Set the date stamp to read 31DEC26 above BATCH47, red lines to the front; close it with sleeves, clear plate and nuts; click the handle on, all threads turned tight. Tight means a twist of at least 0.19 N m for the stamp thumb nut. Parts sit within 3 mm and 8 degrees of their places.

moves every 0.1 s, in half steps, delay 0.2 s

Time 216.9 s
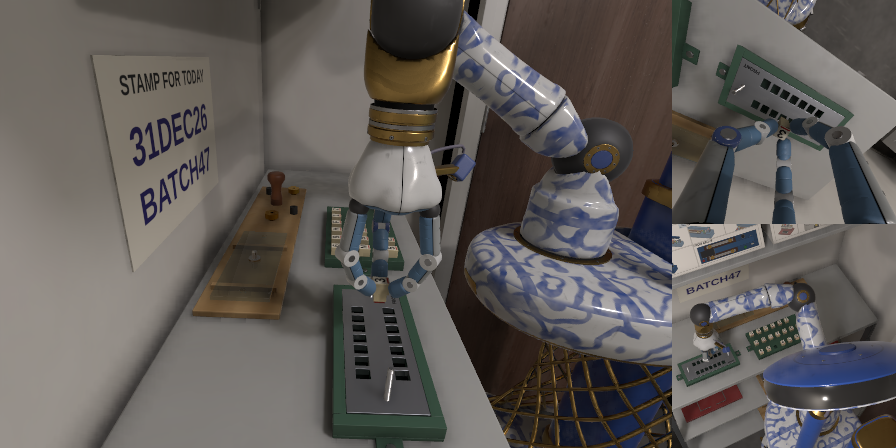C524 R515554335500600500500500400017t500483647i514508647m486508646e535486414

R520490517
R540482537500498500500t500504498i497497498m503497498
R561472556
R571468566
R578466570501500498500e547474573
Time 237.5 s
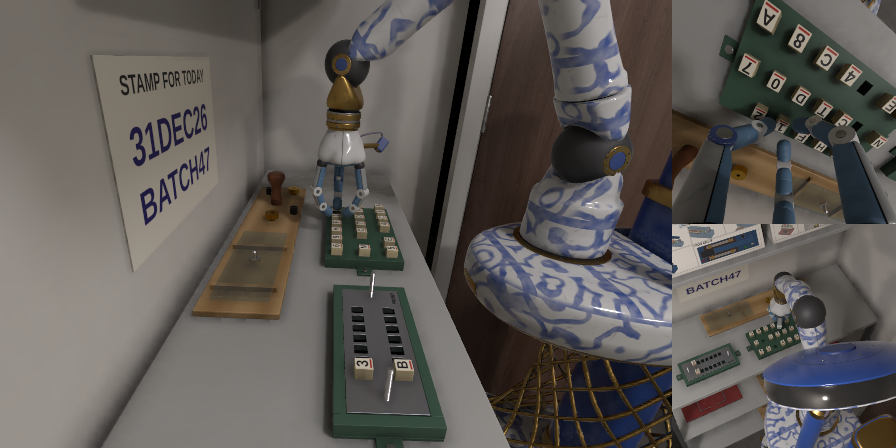C524 R504565415500600500501500400023t500480647i517510647m483510647e568455398

R500512500
hold
R500502500
Rt500502500i497499500m503499500
Rt500504500i496497500m505498500
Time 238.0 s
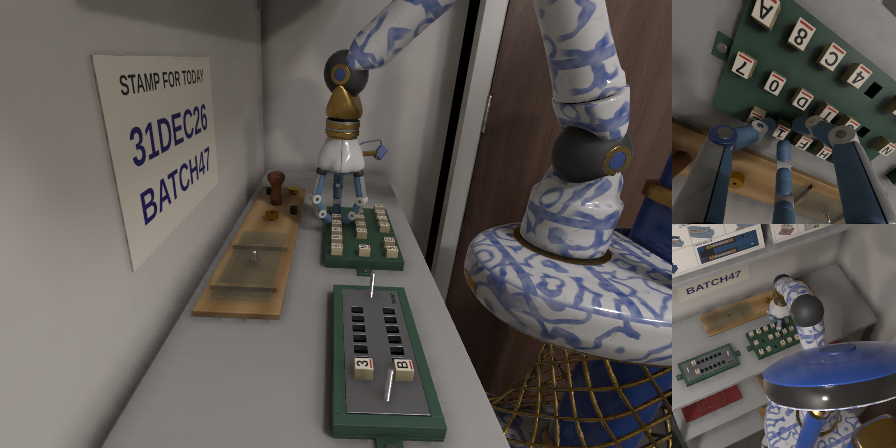C524 R504569415500600500501500400023t500481646i517510647m483510647e566456398

Rt500504500i496497500
Rt500500501i495497500m505497500
Rt500502499i497498498m503498498
Rt500504498i496498497m505497497
Rm504498497
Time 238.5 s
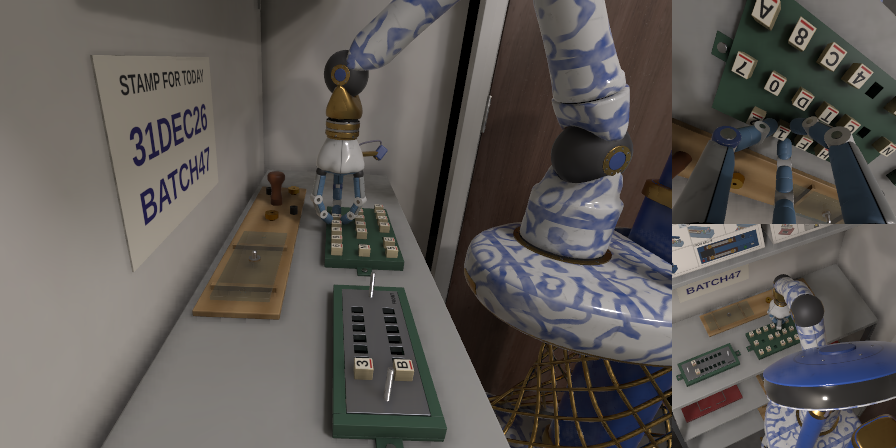C524 R504569415500600500501500400018t500483647i515508647m486509647e566456398

R500494500
R500488500
R500480500m504497498
R501472498
R501456490
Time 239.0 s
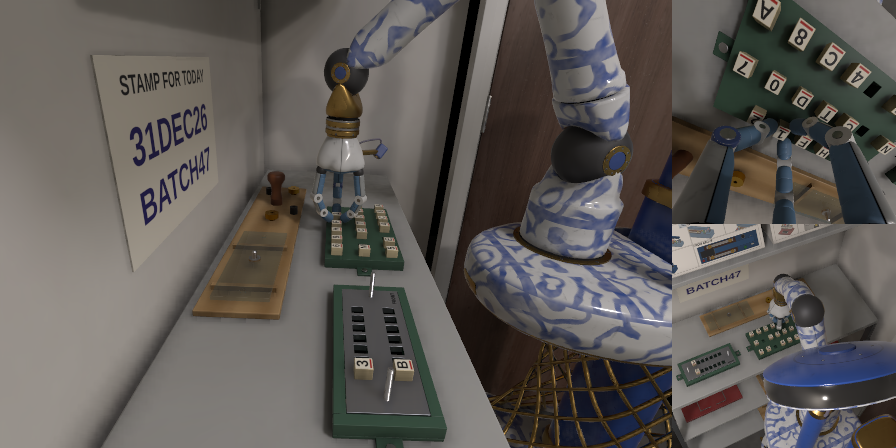C524 R504567415500600500501500400017t500483647i514508646m486508647e567455398

R502444475
R504450444
R506466413
R508482395
R507494391
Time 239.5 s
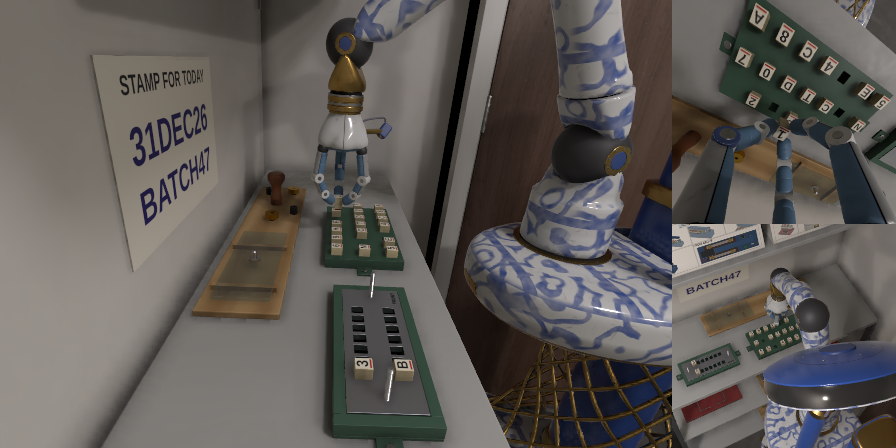C524 R505557409499600500501500400017t500483647i514508646m486508647e574452397

R507498391
R508500389
R508500389
R507500391
R507500391e494510460
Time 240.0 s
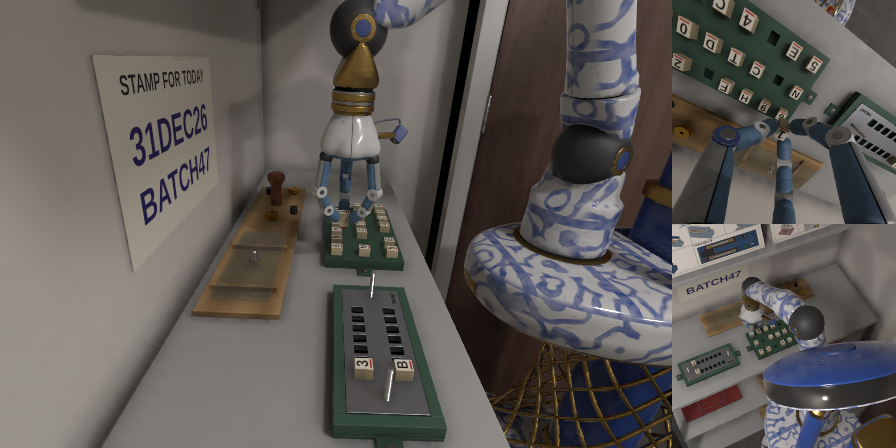C524 R506554381500600501501501400017t500483647i514508646m486508647e577452391

R507500391e494512456
R507500391
R507500392i497498499
R509502393
R509506393
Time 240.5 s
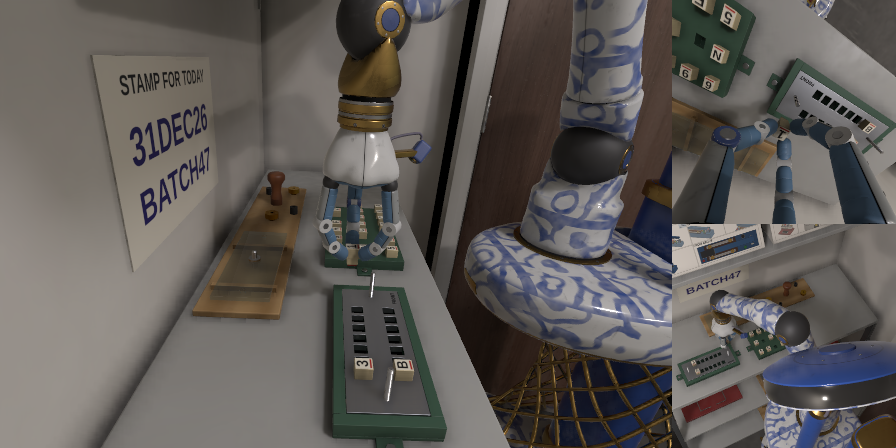C524 R509554349500600501501501400017t500483647i514508646m486508647e574456378

R507522403
R506538420
R503542453
R501536484
R501522498
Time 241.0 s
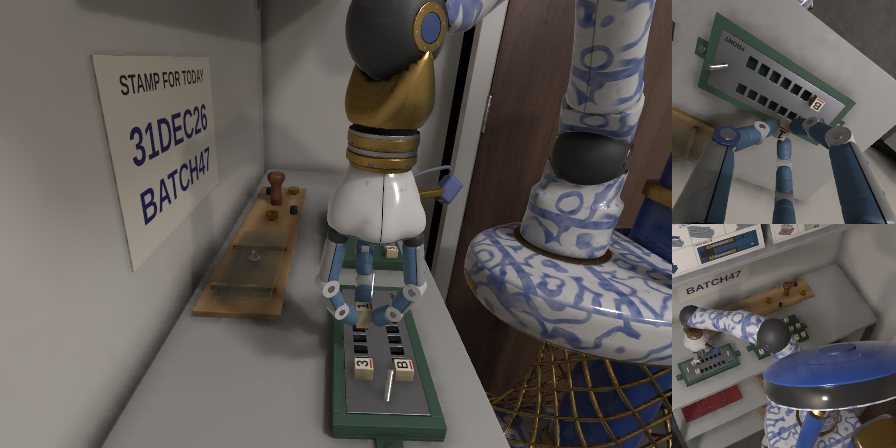C524 R510560325500600501501501400017t500483647i514508646m486508647e570463366

R500510500
hold
R499500502
hold
hold
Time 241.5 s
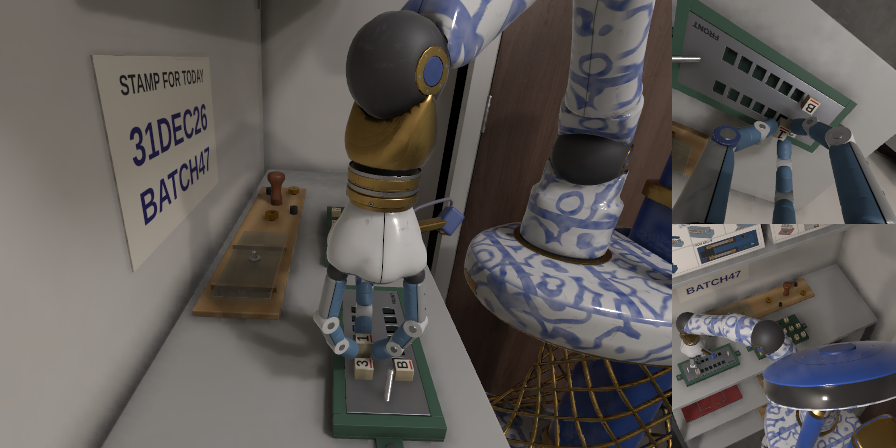C524 R510564324500600500501500400017t500483647i514508646m486508647e569464366

R500504500
R500508500
R499510502
R501510503
hold
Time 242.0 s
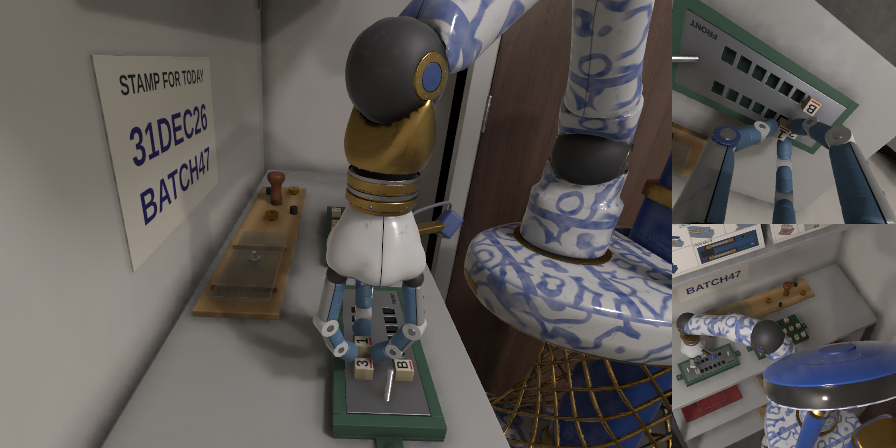C524 R510565324500600500501500400017t500483647i514508646m486508647e569464365

R500502500
hold
hold
R500500500i498498499m502498498
Rt500501500i499499500m501499500
Rt500499500i501500500m499500500
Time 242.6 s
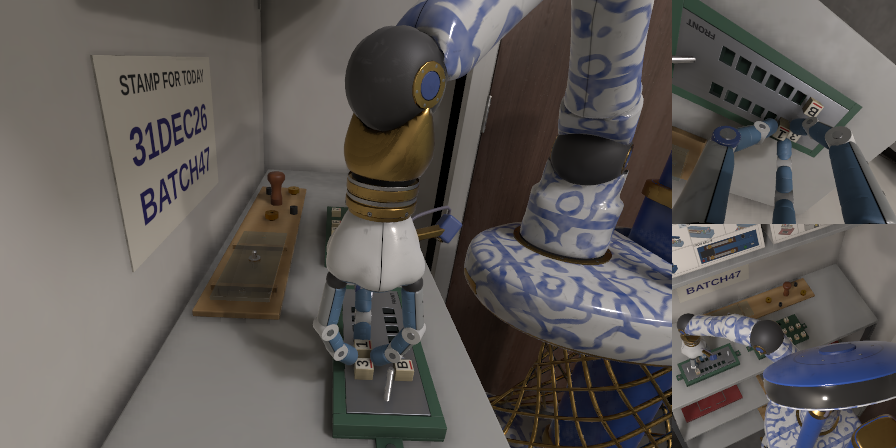C524 R510567324500600500501500400017t500483647i514508646m486508647e568464365

Rt500498500i501501500m499501500
Rt500498500i502501500m498501500
Rt500498500i502502500
Rt500495500i505503500m495503500
Rt500494500i505503500m494503500
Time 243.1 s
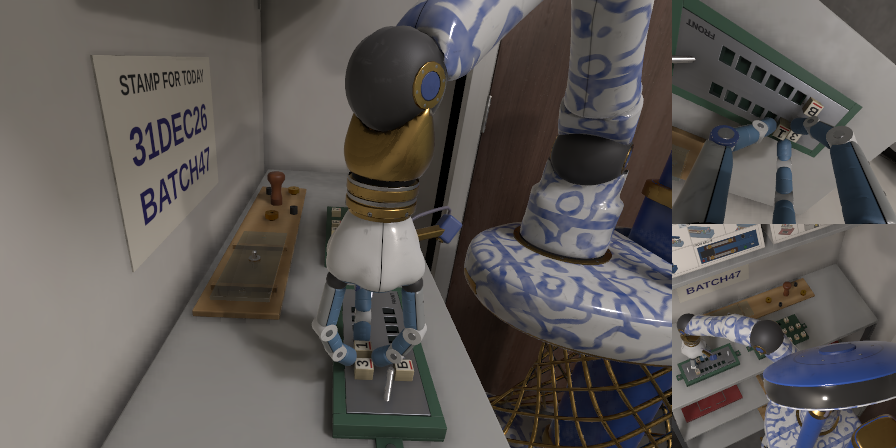C524 R510567324500600500501500400021t500481647i516509647m484509647e568465365

hold
hold
hold
hold
R500496500
R500474506
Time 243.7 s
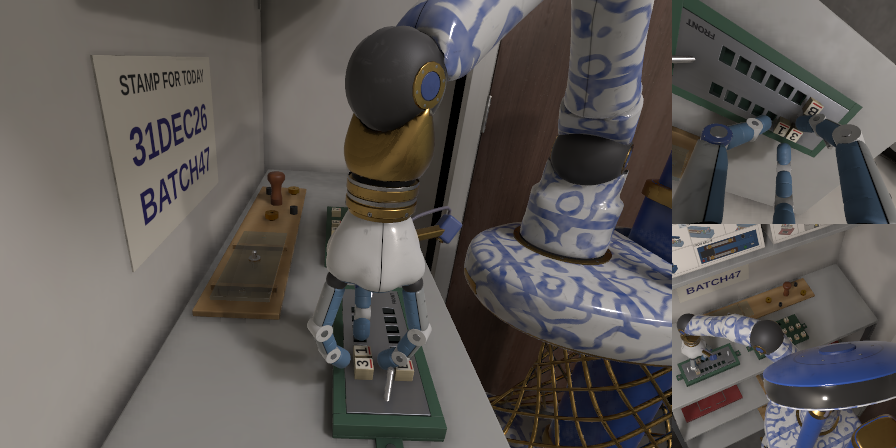C524 R510567324500600500501500400034t500475647i521512647m478512647e568465365

R502452518t500504500i497499500m503499500
R509452554t500503499i498499499m503499499e528468535
R514468589t500504498i495497498m505497498e534462549
R516484609t500503500i498498500m503498500e531462557
R517494613t500503499i497498499m503498499
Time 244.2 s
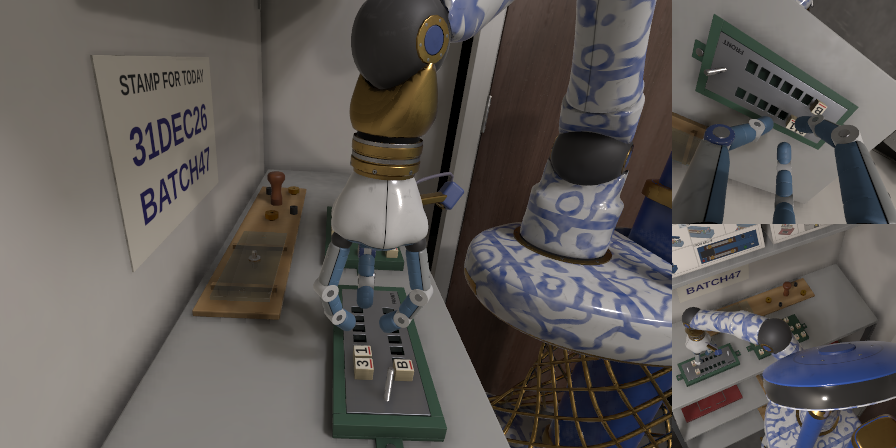C524 R512559331500600500501500400029t500478646i519511646m480512646e572460369

R517500613
R517500613t500499500i500501500m499500500
R517500613t500501500i498499499m503498499
R517500613t500500501i501501501m499500501
R517500613t500501500i499499500m502499500
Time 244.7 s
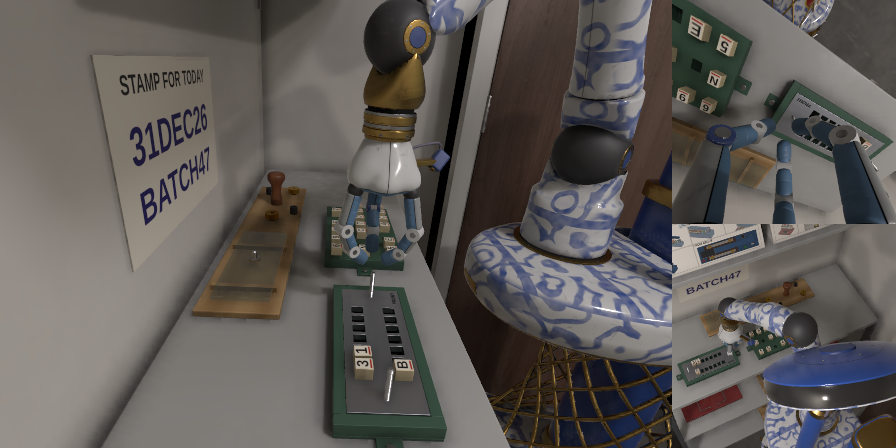C524 R516558361499600499501499400023t500480646i516510645m483510645e580452384

R517500613t500501500i498499500m502499500
R517500613t500499501i501500501m499501501
R517500613
R517500613
R517500613
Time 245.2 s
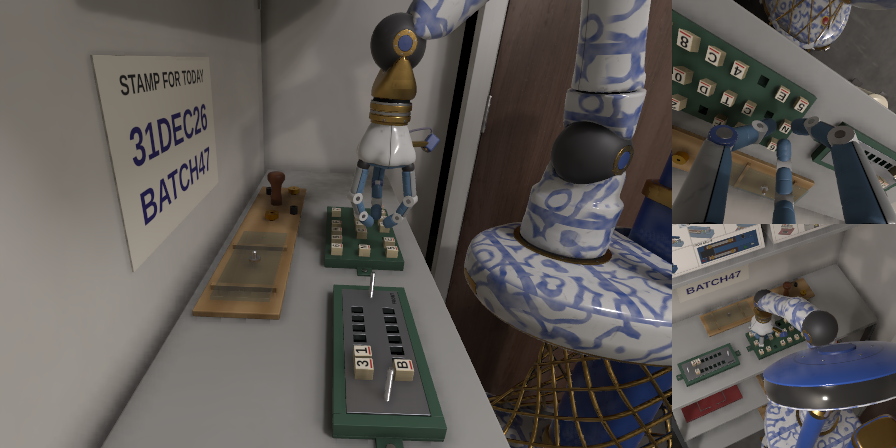C524 R520558391499600499501499400021t500481646i516509646m485509646e586448396

R517500613
R517502613
R516512609
R514522596
R509530560
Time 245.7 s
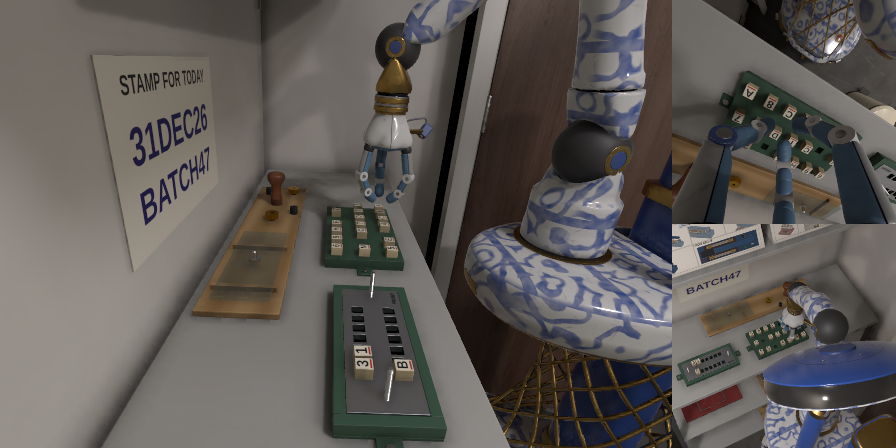C524 R525558420500600499501499400024t500480647i517510647m483510647e589447402

R504532527
R500524506
R499512502
hold
hold
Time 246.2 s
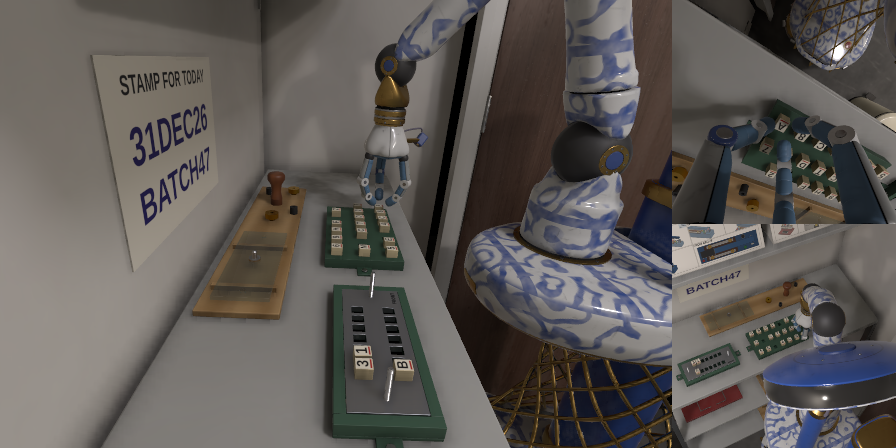C524 R527565431500600499501499400024t500480647i517510647m483510647e582449405

hold
R499510497e488504492
R501520498
R501520498
R500512500
R500506500
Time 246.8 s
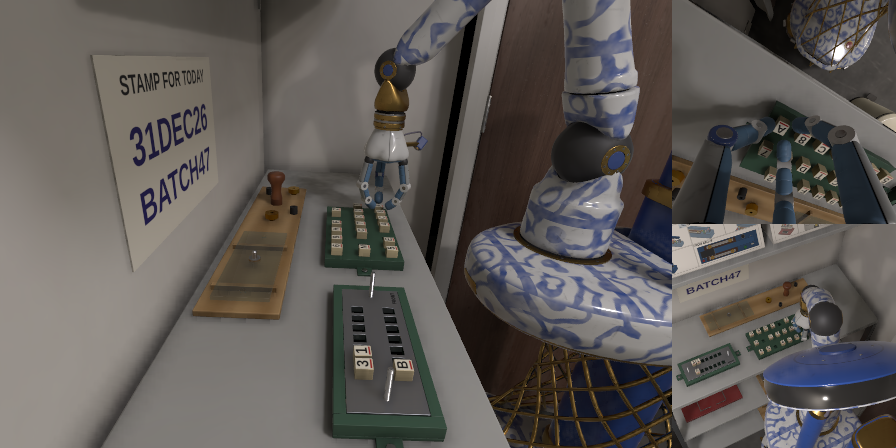C524 R527567431500600500501500400024t500480647i517510647m483510647e580450403

hold
hold
R500500500t500504500i498499500m502499500
Rt500506500i496498500m504497500
Rt500506500
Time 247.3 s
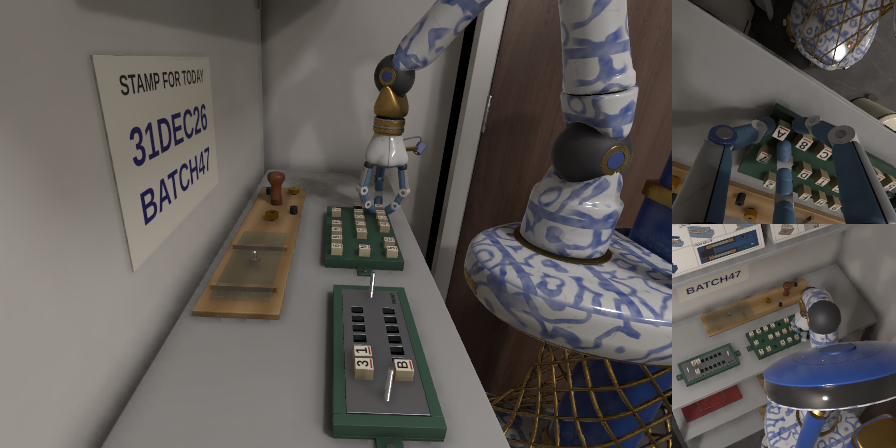C524 R527569431500600500501500400023t500480647i517510647m483510647e579450403

Ri496498500m505497500
Rt500503499i498499499m503499499
Rt500505497i495497497m505497497
hold
R500496500
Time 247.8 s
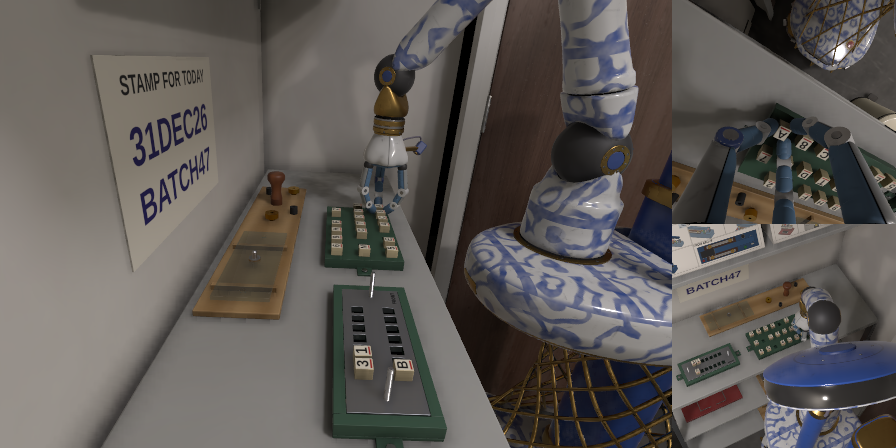C524 R527569431500600500501500400017t500484648i515508647m485508648e579450403

R500488500i496498498
R500480500
R501472498
R499456489
R499442472
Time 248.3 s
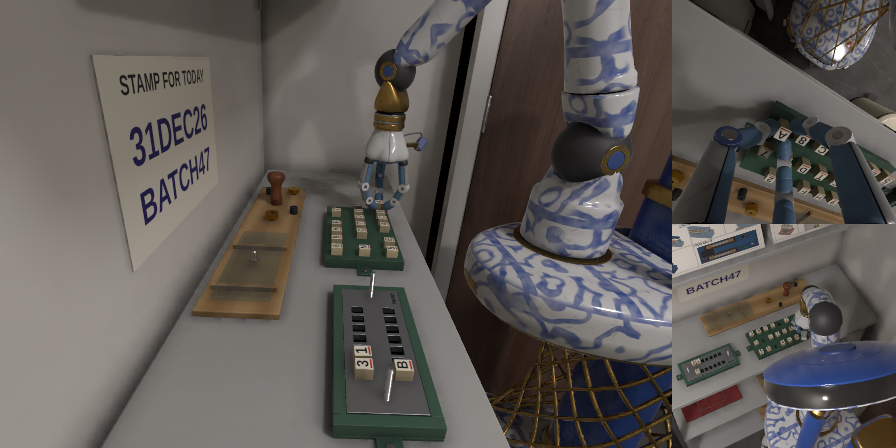C524 R527566431500600500501500400017t500484647i514508646m486508647e581450403

R497448440
R495466410
R493484390
R494494386
R494498386
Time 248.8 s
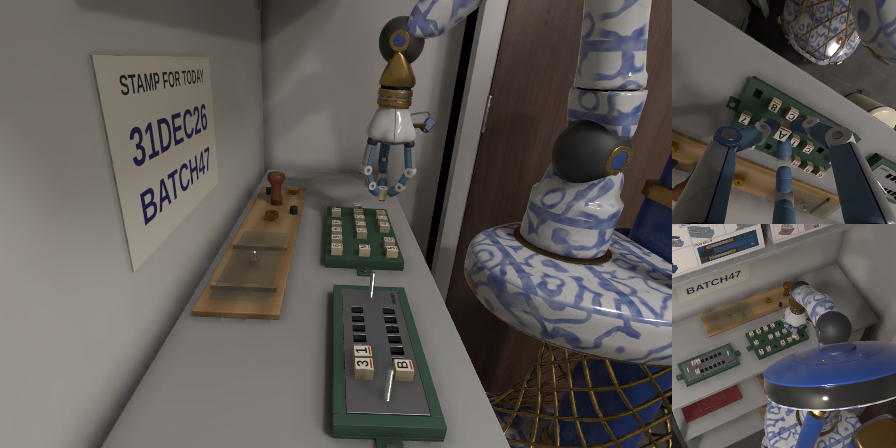C524 R526555416499600500501500400017t500484647i514508646m486508647e591447403

R492500386
R492500386
R494500386
R494500386
R493500388
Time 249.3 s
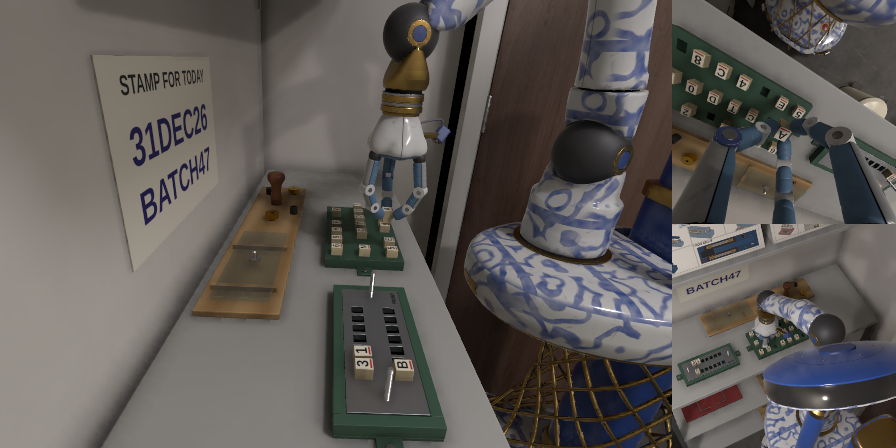C524 R524554387500600501501501400017t500484647i514508646m486508647e592447398

R491500387
R492500386
R494500386
R494500386e477518448
R493502388e477522444
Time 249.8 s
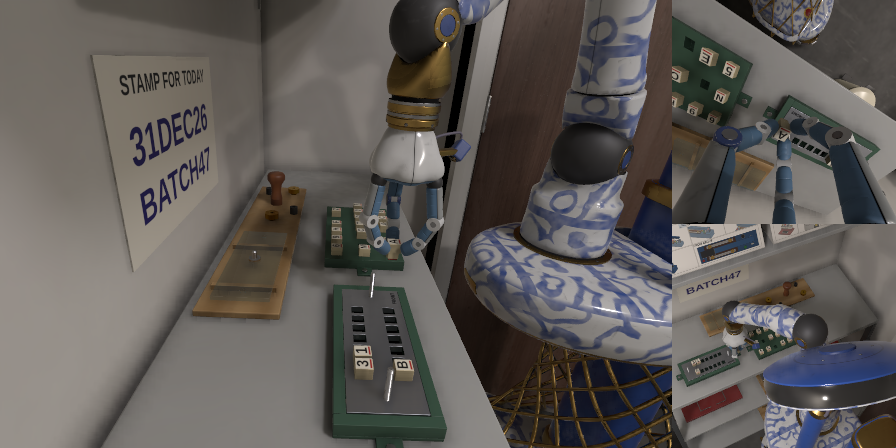C524 R522554357500600501501501400017t500484647i514508646m486508647e585449389

R493506388e475526443
R494522399e470530444
R495538414e472532446
R496542448
R498538482
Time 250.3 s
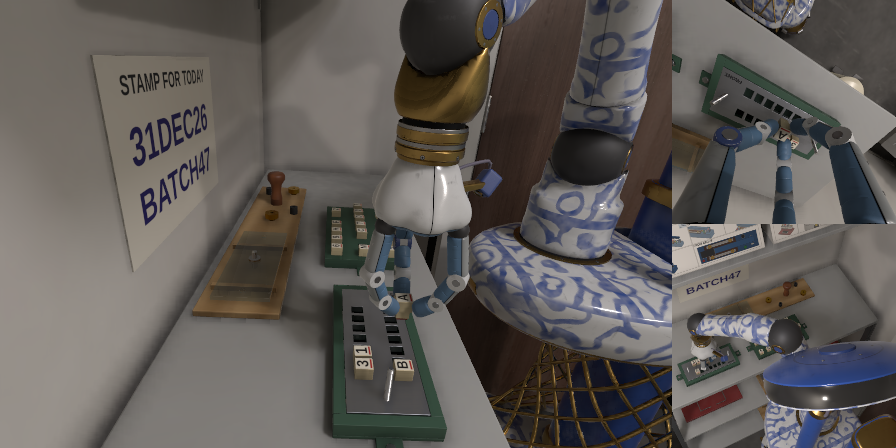C524 R521557328500600501501501400017t500484647i514508646m486508647e578456374

R498524499
R499510502
hold
hold
R500500500
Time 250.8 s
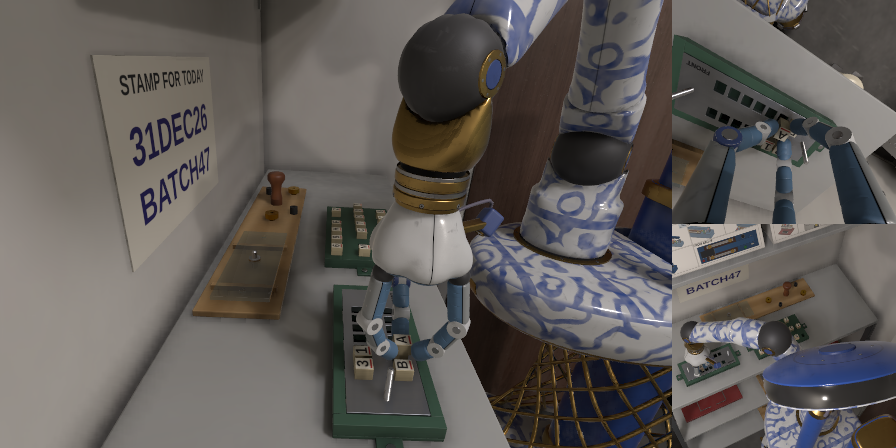C524 R520564324500600500501500400017t500484647i514509646m486508647e574460368

hold
R500500500498500499500
R499504502496500501500
R499508502496500501500
R502510501t500504499i496496498
R500512500
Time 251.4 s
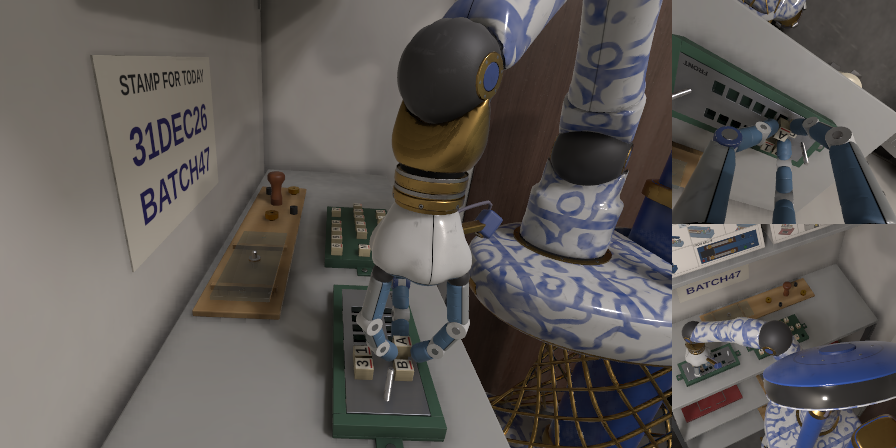C524 R520565324500600498501498400017t500484647i514509646m486508647e574460369

hold
hold
hold
Rt500502499i498499499m502498499
Rt500500499i499500500m501500500
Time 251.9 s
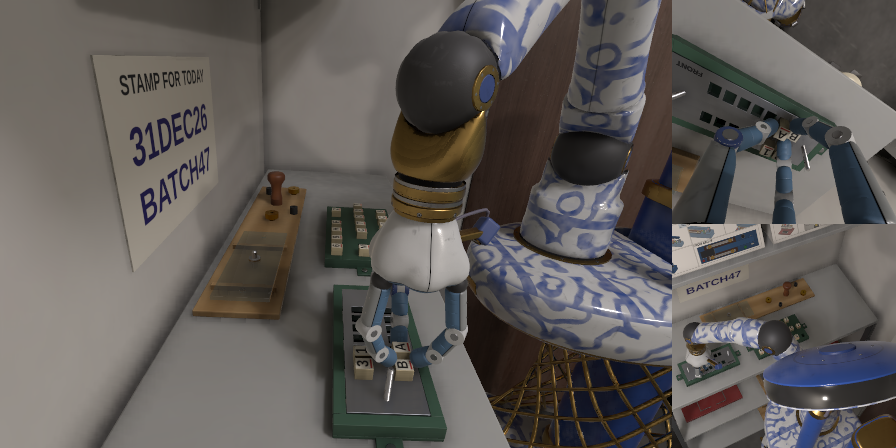C524 R520567324500600498501498400017t500484647i515508646m486508647e574460369

Rt500499500i501500500m499501500
Rt500498500i502501500m498501500
Rt500498500i502501500m498501500
Rt500497500i503502500m497501500
R502500501t500492500i506504500m494504500
Rt500494500i505503500m495503500
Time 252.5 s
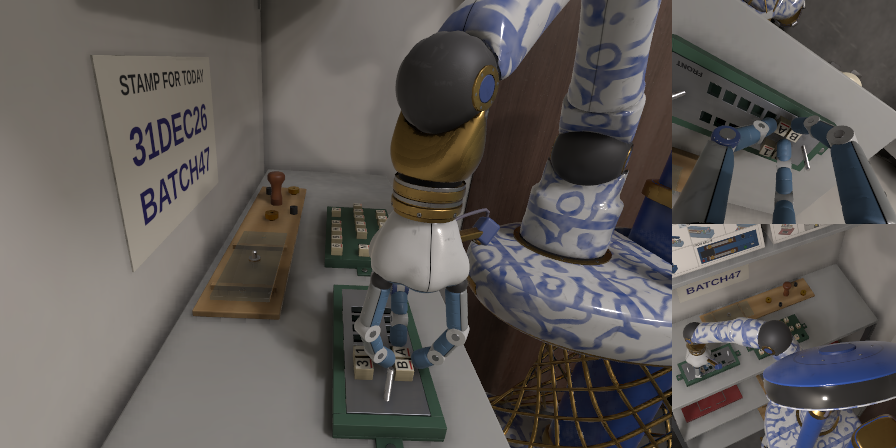C524 R520567324500600498501498400022t500481647i517509647m484509647e574460369

Rt500496499
hold
hold
hold
R499486502
R500462506
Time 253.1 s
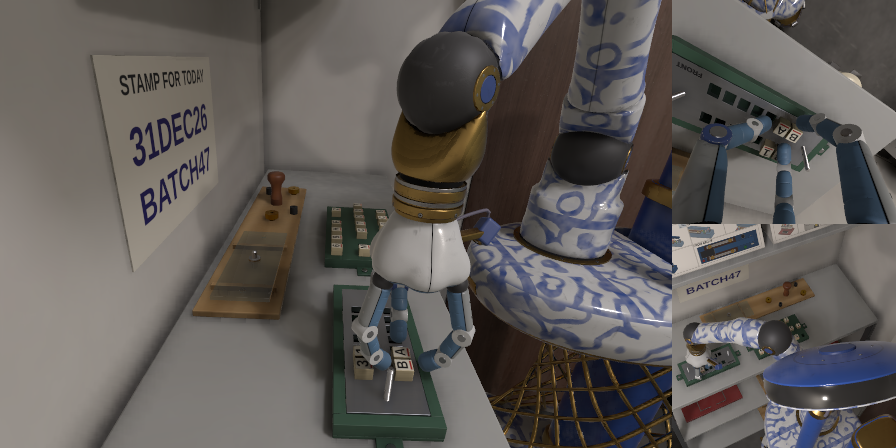C524 R521567324500600498501498400034t500475646i522512647m478513647e574460369

R499450529t500505500i495498500m504497500
R497458566
R493476597
R493490609t500503499i495497498m506497498
R493498609503500499500t500501500i499499500m501500500
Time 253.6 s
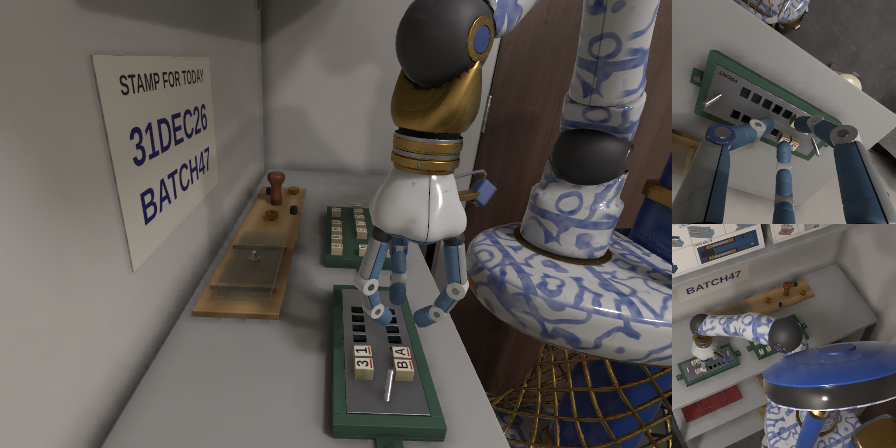C524 R520558333499600498501498400026t500479646i518511647m481510647e577456375

R495500610
R493500609
R493498609
R493498608
R495500608
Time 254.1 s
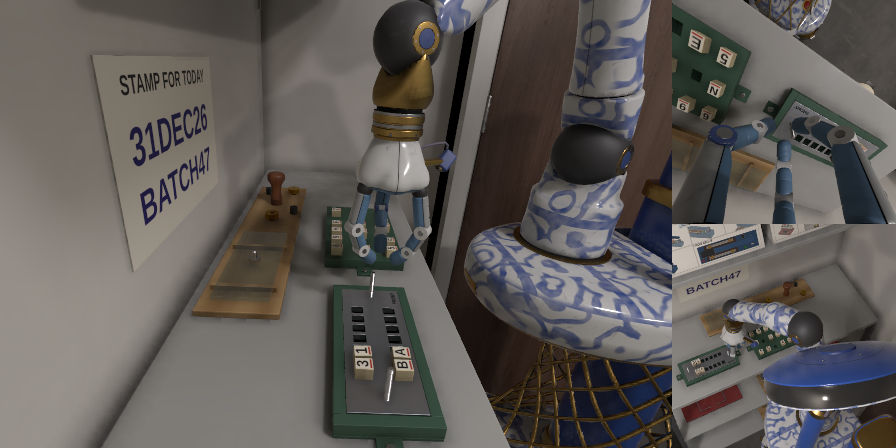C524 R518558362500600498501498400023t500481646i517510647m483510647e581451387

R495500610504500501500
R495500610
R493500609
R493502609503500499500
R494508606
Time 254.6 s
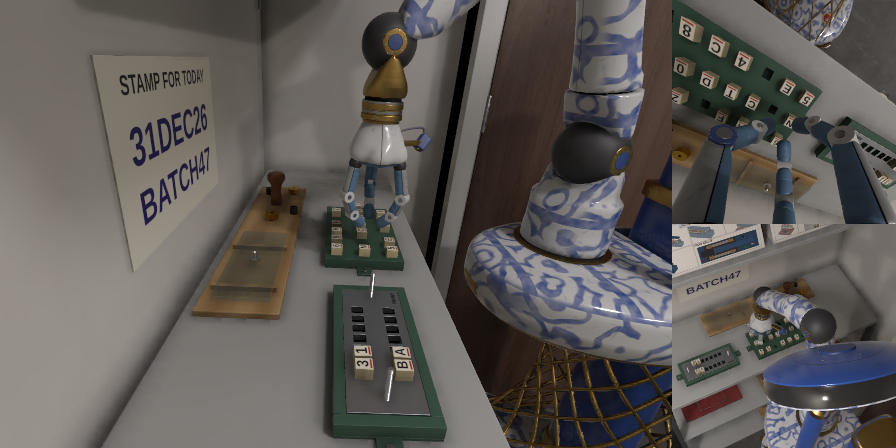C524 R517557391499600498501498400023t500481646i517510647m483510647e584449396

R497518598e476506509
R496528575
R497532539
R498526512
R500516500
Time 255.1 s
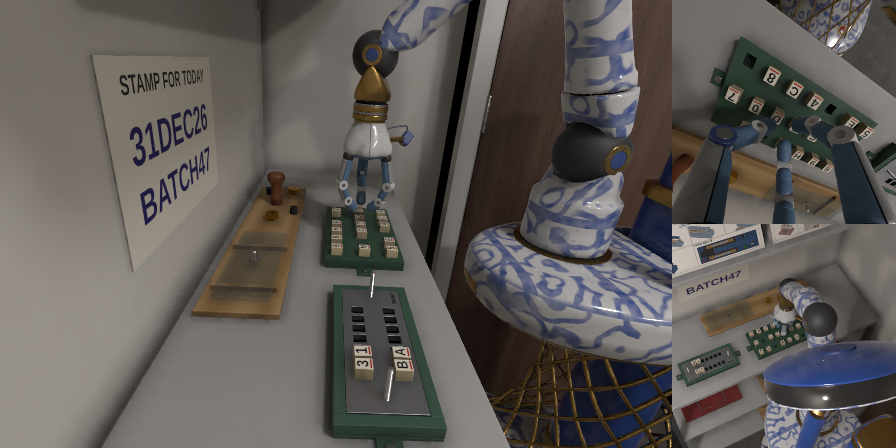C524 R515563415500600499501499400023t500481646i517510647m483510647e578450400

hold
hold
hold
R500510500
R500520500
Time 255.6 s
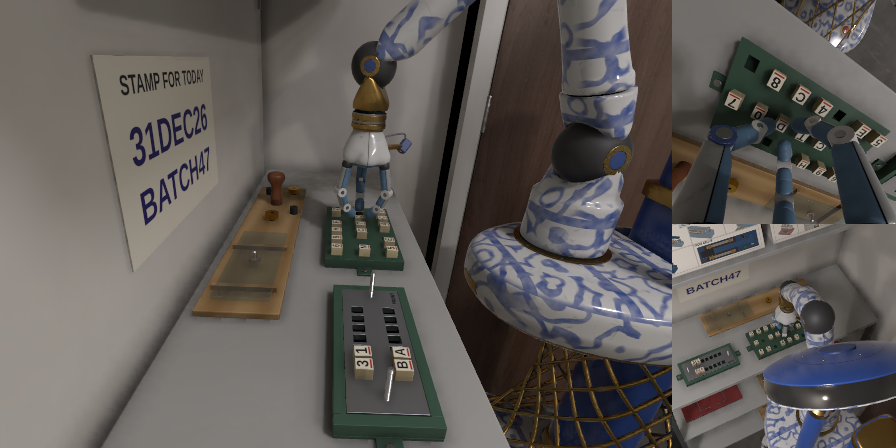C524 R515565415500600499501499400023t500481646i517510647m483510647e577451400

R500520500
R500512500
R500506500
hold
hold
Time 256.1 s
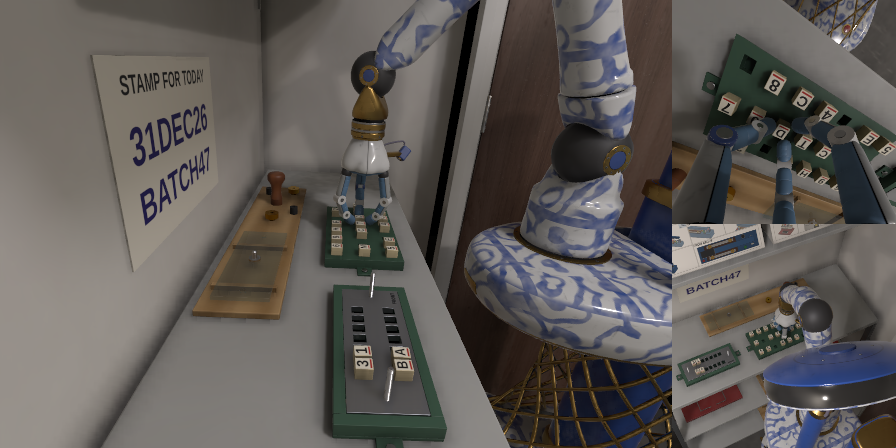C524 R515569415500600499501499400023t500481646i517510647m483510647e574452400

Rt500502501i497499500m503498500
Rt500504501i495497500m505497500
Rt500504500
Rt500501500i498499500m505497500
Rt500504498i496498498m504498498
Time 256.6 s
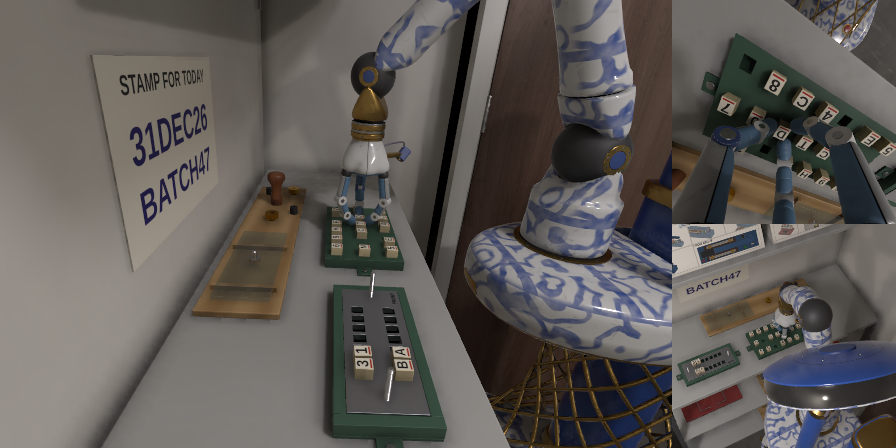C524 R515569415500600499501499400018t500483647i515509647m485508647e574452400

Rt500505498i495497497m505497497
hold
R502496501
R502488501
R500480500
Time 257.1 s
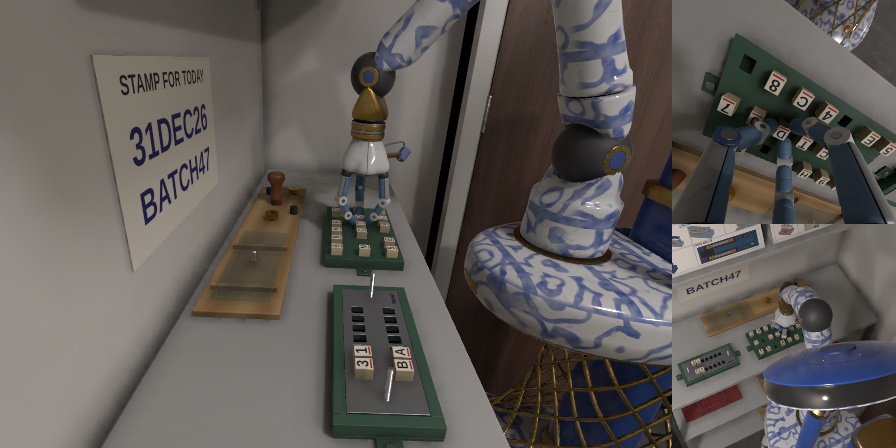C524 R515569415500600499501499400017t500483647i514508647m486508647e574452400

R500472500
R500456494
R498442482
R496444450
R494458418
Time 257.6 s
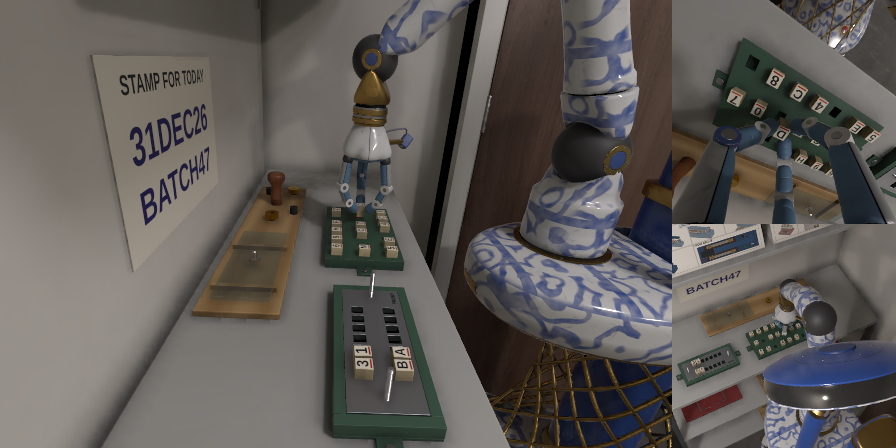C524 R515559413500600499501499400017t500483647i514508647m486508647e581449400

R494478399
R494492392
R494500392
R494500392
R494500392
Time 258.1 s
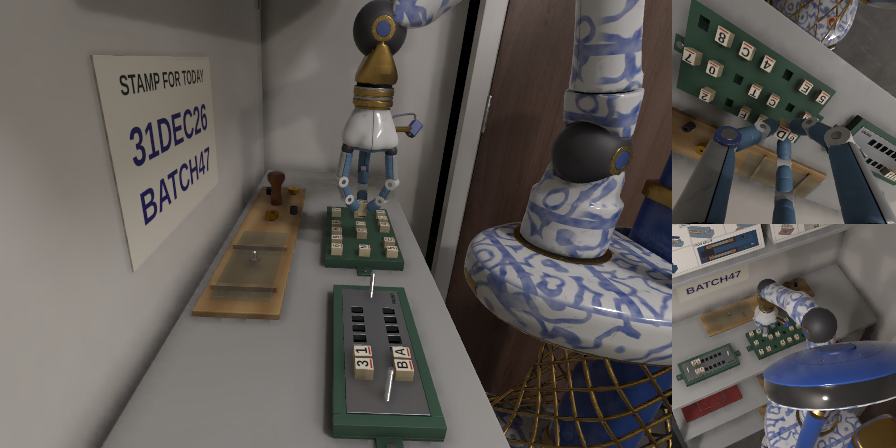C524 R514553391500600500501500400017t500483647i514508647m486508647e584449397

R494500392
R494500392
R494500392
R494500392e482518454
R494500392e483520450
